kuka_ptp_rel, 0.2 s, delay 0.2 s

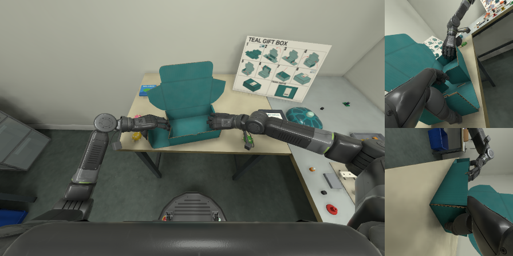R joints 60 53 -83 107 72 -20 -63, 493 -114 26, 68 14 -71, -15 99 6, 4, tips 10 38 125, 21 56 123, 5 58 123, -13 58 122, -28 60 109. L joints 13 28 -5 109 76 -77 -49, 418 158 39, 13 -33 -94, -34 87 -35, 92, tips 14 9 123, 21 -98 125, 4 -98 125, -13 -99 122, -27 -99 105. Torso joints 277. Base. Head 0 52. Camera 88 1 557, 57 0 -82, 0 -100 0

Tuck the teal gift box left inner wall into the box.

R: PTP_REL {A1 -0.01, A2 0.00, A3 0.00, A4 -0.02, A5 0.09, A6 0.02, A7 -0.09}
R: GRIP(0.3)
L: PTP_REL {A1 4.45, A2 -0.49, A3 -4.05, A4 0.76, A5 -3.96, A6 -3.35, A7 5.53}
L: GRIP(80.3)
L: SET_thumb({thumb_x 0.9, thumb_y -2.2, thumb_z 0.2})
L: SET_index({index_x -0.3, index_y -1.0, index_z 0.1})
